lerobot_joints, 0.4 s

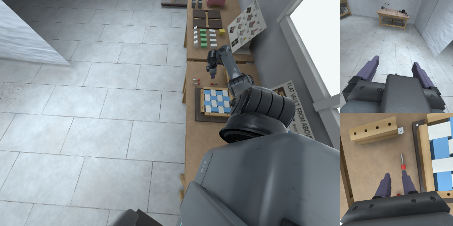R joints -8 47 46 52 -69 -72 -11, 168 -787 100, -28 -21 -94, -43 90 -7, 31. L joints 29 8 20 128 -12 -88 8, 566 425 578, 88 31 -35, 32 -95 -2, 94. Torso joints 527. Base. Head -62 69. Camera 186 -49 874, 17 -32 -93, -88 -47 0
{"right_j1.pos": -8.1, "right_j2.pos": 46.6, "right_j3.pos": 46.5, "right_j4.pos": 51.5, "right_j5.pos": -68.6, "right_j6.pos": -72.3, "right_j7.pos": -10.8, "right_grip.pos": 33, "left_j1.pos": 28.8, "left_j2.pos": 7.6, "left_j3.pos": 19.6, "left_j4.pos": 128.0, "left_j5.pos": -12.2, "left_j6.pos": -88.0, "left_j7.pos": 7.6, "left_grip.pos": 100, "t1.pos": 526.9, "forward.pos": 0.0, "left.pos": 0.0, "turn_left.pos": 0.0, "pan.pos": -62.0, "tilt.pos": 68.8}

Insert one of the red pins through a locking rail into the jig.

{"right_j1.pos": -7.5, "right_j2.pos": 42.9, "right_j3.pos": 51.4, "right_j4.pos": 50.6, "right_j5.pos": -66.7, "right_j6.pos": -76.4, "right_j7.pos": -16.8, "right_grip.pos": 33, "left_j1.pos": 28.6, "left_j2.pos": 7.7, "left_j3.pos": 19.6, "left_j4.pos": 128.0, "left_j5.pos": -12.1, "left_j6.pos": -87.9, "left_j7.pos": 7.7, "left_grip.pos": 100, "t1.pos": 527.9, "forward.pos": 0.0, "left.pos": 0.0, "turn_left.pos": 0.0, "pan.pos": -62.0, "tilt.pos": 68.8}
